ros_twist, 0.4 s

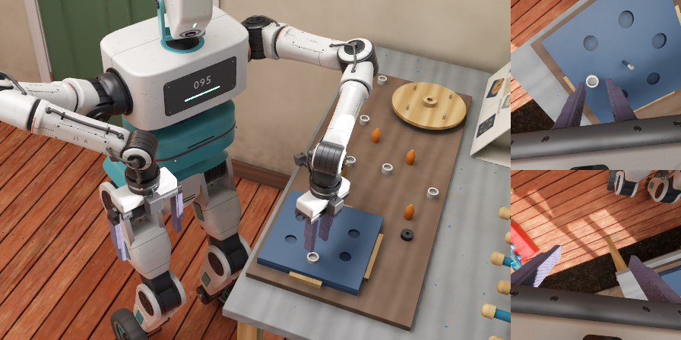R 350 -280 180, 0 0 -100, 0 100 0, 128. L 518 64 102, 0 0 -100, -13 99 0, 40. Base. Camera 1240 -733 1312, -56 47 -68, 61 79 4

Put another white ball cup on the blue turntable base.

right_twist: {linear: {x: 0.000, y: 0.000, z: 0.000}, angular: {x: 0.00, y: 0.00, z: 0.00}}
right_gripper: {position: 0.128}
left_twist: {linear: {x: -0.100, y: 0.156, z: 0.111}, angular: {x: -0.01, y: 0.00, z: -0.03}}
left_gripper: {position: 0.044}
cmd_vel: {linear: {x: 0.000, y: 0.000}, angular: {z: 0.000}}
